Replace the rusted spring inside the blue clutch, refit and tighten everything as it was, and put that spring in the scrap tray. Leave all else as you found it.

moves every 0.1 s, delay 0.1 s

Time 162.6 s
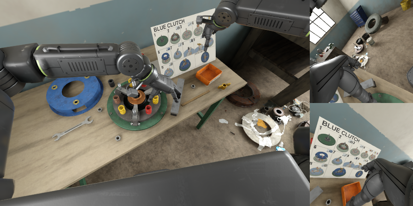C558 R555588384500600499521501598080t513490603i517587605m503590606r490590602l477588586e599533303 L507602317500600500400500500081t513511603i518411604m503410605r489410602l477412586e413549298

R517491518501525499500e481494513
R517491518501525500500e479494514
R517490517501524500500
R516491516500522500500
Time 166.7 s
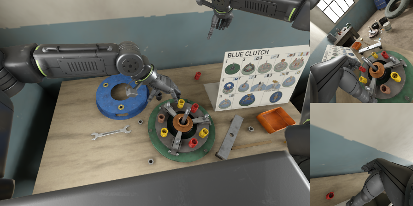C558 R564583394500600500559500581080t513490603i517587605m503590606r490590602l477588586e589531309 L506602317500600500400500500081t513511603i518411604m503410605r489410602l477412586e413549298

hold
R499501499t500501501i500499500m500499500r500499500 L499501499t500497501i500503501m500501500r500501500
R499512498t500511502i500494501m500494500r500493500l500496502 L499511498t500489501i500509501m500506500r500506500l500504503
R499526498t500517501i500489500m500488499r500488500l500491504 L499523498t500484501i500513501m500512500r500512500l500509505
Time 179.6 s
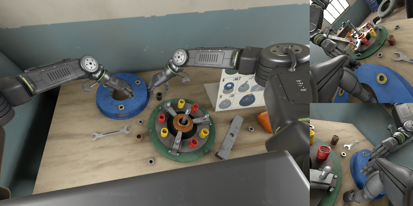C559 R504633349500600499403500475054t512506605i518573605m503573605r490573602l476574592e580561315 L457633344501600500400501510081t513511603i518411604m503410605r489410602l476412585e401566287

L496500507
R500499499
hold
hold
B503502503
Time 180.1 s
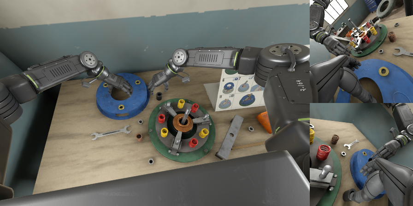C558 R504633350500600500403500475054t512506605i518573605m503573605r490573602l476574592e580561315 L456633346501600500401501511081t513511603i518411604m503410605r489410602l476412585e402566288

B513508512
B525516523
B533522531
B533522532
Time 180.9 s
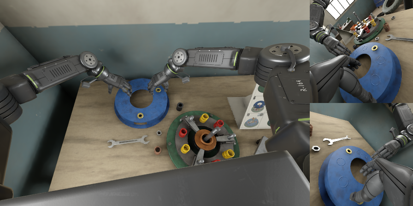C559 R505633348500600500403500475054t512506605i518573605m503573605r490573602l476574592e583560312 L457634345501600500401501511081t513511603i518411604m503410605r489410602l476412585e404566285

hold
hold
hold
hold
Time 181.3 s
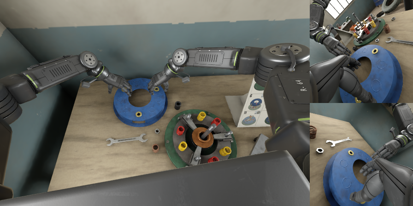C558 R504633350500600500403500475054t512506605i518573605m503573605r490573602l476574592e579561316 L456633347500600500401500510081t513511603i518411604m503410605r489410602l476412585e402566289

hold
hold
hold
hold
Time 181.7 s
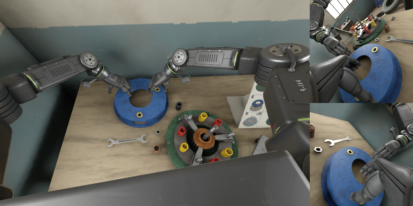C558 R504633349500600500403500475054t512506605i518573605m503573605r490573602l476574592e580561315 L456633346500600500401500510081t513511603i518411604m503410605r489410602l476412585e402566289

hold
hold
R499505498t500496500i500504500m500504500r500504500l500504499 L499505498
R499511498t500490500i500510500m500510500r500510500l500508497 L499511497
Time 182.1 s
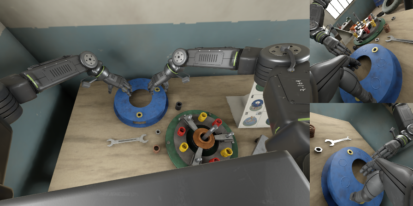C559 R504633349500600500403500475054t512506605i518573605m503573605r490573602l476575592e580561315 L456633346500600500401500510081t513511603i518411604m503410605r489410602l476412585e402566288

R499515498t500486499i500514500m500514500r500511500l500510496 L499515497
R499514499500501500500t500488498i500512499m500513500r500512500l500508496 L499514498
R499509499l500506497 L499510498
Rm500503500
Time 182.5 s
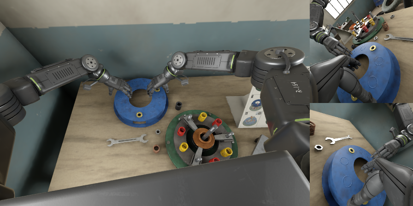C558 R504638349500600500403500476080t512492604i518588604m503588605r490588602l477585588e578564315 L455638346500600500401500510081t513511603i518411604m503410605r489410602l476412585e403569288

hold
hold
R501512498 L500511499
R501523498 L500522499
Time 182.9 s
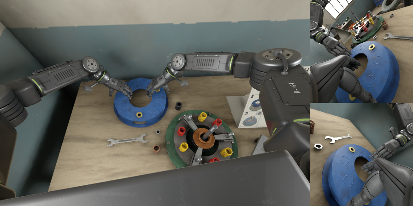C558 R504639350500600500403500476080t512490603i518589604m503590605r490590602l476588586e578565315 L455639346500600500401500510081t513511603i518411604m503410605r489410602l476412585e403570288

R501528497 L501528499
R500523498 L501524499
R500516498 L501517499
R500511498 L500510498
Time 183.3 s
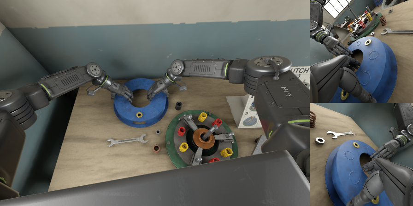C559 R504648349500600500403499476080t512490603i518589604m503590605r490590602l476588586e576570314 L456648346500600500401500511081t513511603i518411604m503410605r489410602l476412585e407575288

L500505498
hold
L500500499i500501501
hold
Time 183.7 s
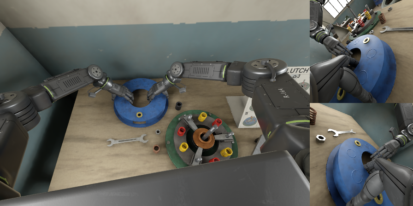C558 R504649349500600500403500476080t512490603i517589604m503590605r490590602l476588586e576571314 L456649346500600500401500510081t513511603i518410603m503410605r489410602l476412585e407576288

hold
Li500503501
R500500499t500510502m500496500r500496500l500497502 Lt500496501m500505500r500505500l500503502
R500501499t500516502m500490500r500490500l500493504 L500501499t500490501i500502501m500510500r500510500l501508504
Rt500509502m500488500r500489500l500491504 Lt500487501m500512500r500511500l501509505
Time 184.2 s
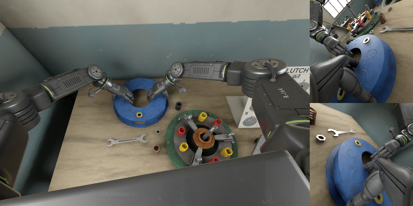C558 R504650349500600500403500476080t513494604i517590604m503585605r490585602l476585588e575571314 L455649346500600500401500510081t513507604i518409604m503416605r489415602l476415587e407576288

Rt500503501m500488500r500489500l501490504 Lt499499500m500512500r500511500l501509504
Rm500488500r500489500l500491502 Li500502501m500512500r500511500l500509503
Rm500488500r500489500l500489501 Lm500512500r500511500l500512501
Rt500504501m500488500r500489500l500498501 Lm500512500r500511500l500499500
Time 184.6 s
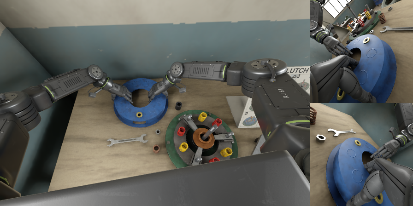C558 R504650349500600500403500476075t512492603i517590604m503569606r490570602l477574591e575571314 L456650346500600500401500510075t513508604i517409604m503431605r489429602l477426591e408576289

Rm500491500r500488500 Lt500493501i500503501m500503500r500497500l499498500
Rt500516503i500494502m500501499r500507500l500501501 Lt500478503i500509503m500499500r500494499
Rt501531502i500487504m500498499r500509499l500498501 Lt501465501i500516504m500503499r500496499l500502501
R501500499500501500500t501543499i500481504m500494498r500507499l500497501 Lt501460498i500521504m500509497r500503500
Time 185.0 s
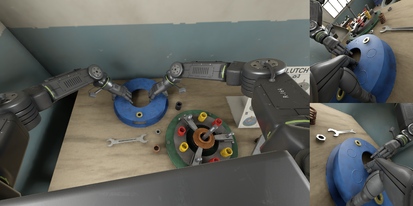C558 R504650349500600500403500476071t513494604i517587605m503568605r489572603l477576591e575571314 L455650346500600500401500510070t514504605i516411604m503431606r489425602l477423591e408576289

Rm500492498r500498499e497498502 Lt500462498r500505500
Rt501539498i501484503m500491498r500495500 Li501518504l500503501
Li502515503r501500500l499504501
Rr500502500l499495501 Lr500499500
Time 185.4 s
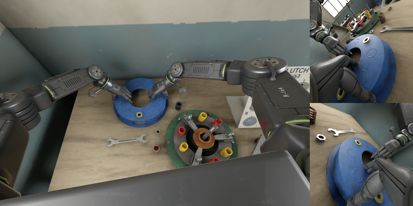C558 R504650349500600500403500477068t513496604i516585605m503567605r489571602l478577591e575570315 L455650346500600500401500510068t514504605i515412605m503433605r489427602l477423591e408576289

hold
R499499498t500539498i501486503l498494502 L500499498t498462498i503518504m500507499r500502500l499502501
R499495498r500499500l498496502 L499495498
R499491498 L500491498e498493502
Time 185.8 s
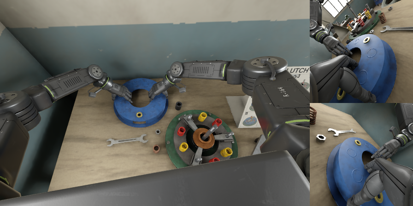C559 R504649349501600500403500477068t513496604i516586605m503567605r489573602l477577591e575570314 L455649346500600500400500510068t514504605i515412604m503433605r490427602l477423591e407576288

R499487498 L500486498
R499481498 L500480498t497462497i504517503m500508498r500501500l498504501
R500473498 L500473497
R500464497 L501464496
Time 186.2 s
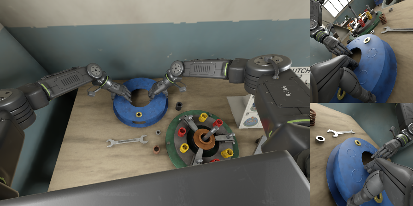C559 R504646348501600499403500477068t513496604i516586605m503568605r489572602l477577591e577567313 L456646345500600499400500510068t514504605i515413605m504432605r490427602l477424591e406572286

R501449497 L501449496
R500439497t499538498i502485503m501491498l498495502e509470503 L500438497t496462498i505516504r500502500l498502501
R500430498e510465502 L500430498
R500427498e510462500 L500427497
